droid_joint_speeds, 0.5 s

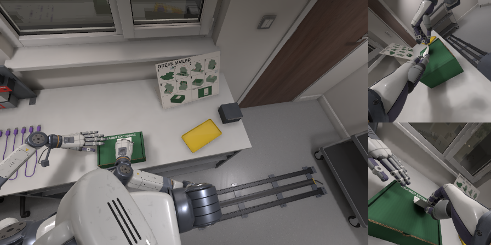R joints 7 9 -63 120 -41 -89 60, 402 23 882, 35 0 -94, 94 -6 35, 0, tips 15 42 124, 21 52 125, 4 54 125, -12 49 121, -28 51 109. L joints 33 57 -56 94 -68 54 101, 451 208 828, 1 -24 -97, -5 97 -24, 30, tips 55 -104 74, 27 -144 97, 4 -154 102, -17 -145 97, -40 -123 85. Torso joints 745. Base. Camera 81 -109 1793, 40 -20 -89, -22 -97 12

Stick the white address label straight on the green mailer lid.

[-0.06, 0.04, -0.05, -0.06, -0.11, 0.07, 0.10, 1.00, 0.000, 0.000, 0.000, -0.001, 0.002, 0.001, 0.000, 0.000, 0.000, 0.000, 0.000, 0.000, 0.000, 0.000, 0.000, 0.02, -0.35, -0.15, -0.09, -0.20, -0.13, 0.08, 0.69, 0.000, 0.000, 0.000, 0.000, 0.000, 0.000, 0.000, 0.000, 0.000, 0.000, 0.000, 0.000, 0.000, 0.000, 0.000, 0.000, 0.000, 0.000, 0.000]
